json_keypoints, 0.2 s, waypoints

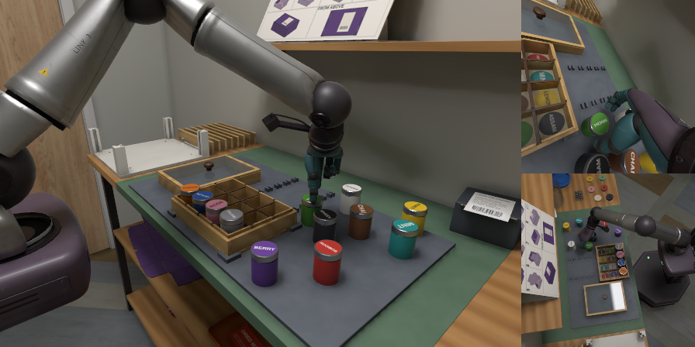R 603 -115 93, 0 0 -100, 76 65 0, 64, tips 15 7 125, 24 86 125, 7 86 125, -10 41 66, -21 39 60. Base. Camera 93 -549 394, 59 72 -37, 77 -64 -1
{"arm": {"points": [602.9, -114.9, 213.3, 570.3, -142.6, 93.5, 634.8, -88.1, 93.1], "thumb": [15.3, 6.6, 124.6], "index": [23.5, 86.0, 125.3], "middle": [6.5, 86.1, 125.0], "ring": [-9.7, 40.5, 65.7], "little": [-21.4, 38.8, 59.7]}, "base": [0.0, 0.0, 0.000]}

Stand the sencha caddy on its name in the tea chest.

{"arm": {"points": [603.3, -116.2, 191.7, 573.4, -141.0, 71.7, 632.5, -91.1, 71.6], "thumb": [15.3, 10.4, 124.6], "index": [23.5, 81.2, 125.3], "middle": [6.5, 81.2, 125.0], "ring": [-9.8, 40.6, 64.9], "little": [-21.2, 38.8, 59.8]}, "base": [0.0, -0.1, 0.000]}
